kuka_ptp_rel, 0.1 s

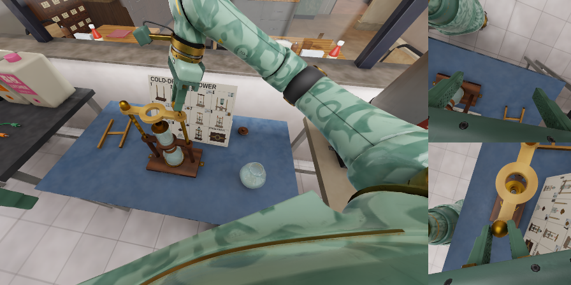R joints 81 21 -54 101 130 -126 27, 464 -28 375, 0 37 -93, 100 3 1, 25. L joints 106 80 -78 136 152 -129 -99, 318 324 373, 1 0 -100, 39 92 1, 110. Torso joints 331. Base. Camera 136 -23 636, 53 -18 -83, -33 -95 0

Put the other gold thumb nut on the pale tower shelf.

R: PTP_REL {A1 -0.92, A2 0.35, A3 0.49, A4 0.63, A5 -0.72, A6 0.40, A7 -0.50}
R: GRIP(0.0)
L: GRIP(110.0)
